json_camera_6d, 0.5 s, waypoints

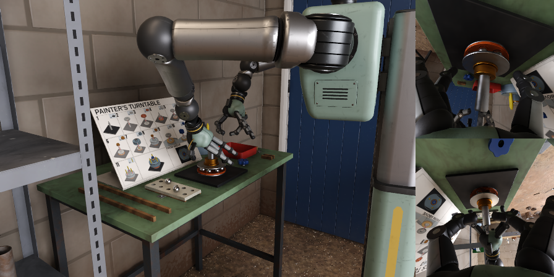R 75 -13 1285, -28 93 -25, 81 9 -59, 23, tips 0 -22 129, 23 103 129, 0 19 130, -23 103 129. L 2 72 1193, 29 71 63, -88 -5 46, 107, tips 0 65 146, 23 -102 130, 0 -60 149, -23 -102 130. Base. Camera 425, -1 -97 -24
{"right": {"position": [0.075, -0.013, 1.285], "rotation": [0.521, 0.365, 0.772, 0.806, 0.087, -0.585], "gripper": 0.023, "thumb": [0.000, -0.022, 0.129], "index": [0.023, 0.103, 0.129], "middle": [0.000, 0.019, 0.130], "ring": [-0.023, 0.103, 0.129]}, "left": {"position": [0.002, 0.072, 1.193], "rotation": [-0.363, 0.697, -0.618, -0.884, -0.048, 0.464], "gripper": 0.107, "thumb": [0.000, 0.065, 0.146], "index": [0.023, -0.102, 0.130], "middle": [0.000, -0.060, 0.149], "ring": [-0.023, -0.102, 0.130]}, "base": [0.000, 0.000, 0.000]}

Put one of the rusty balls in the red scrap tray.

{"right": {"position": [0.075, -0.013, 1.285], "rotation": [0.521, 0.365, 0.772, 0.806, 0.086, -0.585], "gripper": 0.023, "thumb": [0.000, -0.022, 0.128], "index": [0.023, 0.102, 0.129], "middle": [0.000, 0.019, 0.130], "ring": [-0.023, 0.103, 0.129]}, "left": {"position": [0.012, 0.096, 1.218], "rotation": [-0.363, 0.698, -0.618, -0.885, -0.050, 0.463], "gripper": 0.118, "thumb": [0.000, 0.069, 0.145], "index": [0.023, -0.102, 0.129], "middle": [0.000, -0.067, 0.146], "ring": [-0.023, -0.102, 0.129]}, "base": [0.000, 0.000, 0.000]}
